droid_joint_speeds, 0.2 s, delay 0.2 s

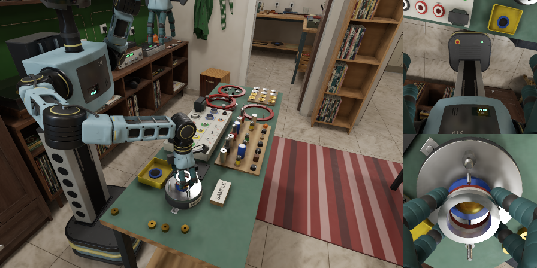R joints 94 42 -106 82 -86 78 -86, 543 -238 86, 0 -1 -100, 58 -82 0, 39, tips 19 -27 131, 19 27 131, -19 27 131, -19 -28 130. L joints 154 -6 -128 47 -18 111 -46, 412 0 510, 0 0 -100, 0 -100 0, 112, tips 19 66 131, 19 -66 131, -19 -66 131, -19 66 131. Torso joints 675. Base. Camera 702 -811 680, -14 82 -56, 98 19 3

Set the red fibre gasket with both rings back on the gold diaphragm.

[-0.06, -0.02, -0.01, -0.02, -0.03, -0.05, 0.00, 0.78, 0.000, 0.000, 0.000, 0.000, 0.000, 0.000, 0.000, 0.000, 0.000, 0.000, 0.000, 0.000, 0.00, 0.00, 0.00, 0.00, 0.00, 0.00, 0.00, 0.00, 0.000, 0.000, 0.000, 0.000, 0.000, 0.000, 0.000, 0.000, 0.000, 0.000, 0.000, 0.000, 0.000, 0.000, 0.000, 0.00]
